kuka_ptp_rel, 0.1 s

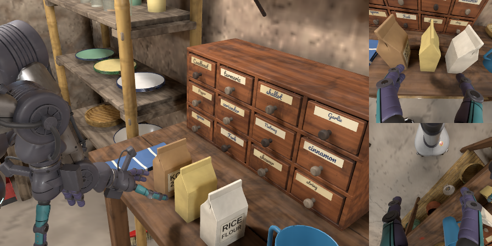R joints 154 10 50 102 -28 -70 -35, 272 -36 1011, 0 0 -100, 0 100 0, 83, tips 0 -50 96, 8 49 97, -8 49 97. L joints 149 -20 15 134 69 46 86, 338 196 903, 64 56 -53, 67 -74 4, 76, tips 0 44 96, 8 -43 97, -8 -43 97. Torso joints 247. Camera 498 -345 1349, -15 87 -47, 99 17 0

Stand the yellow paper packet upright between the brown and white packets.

R: PTP_REL {A1 0.06, A2 0.03, A3 0.03, A4 -0.01, A5 0.03, A6 -0.07, A7 0.00}
L: PTP_REL {A1 0.07, A2 0.04, A3 0.19, A4 0.12, A5 0.10, A6 0.15, A7 0.00}
L: GRIP(76.3)
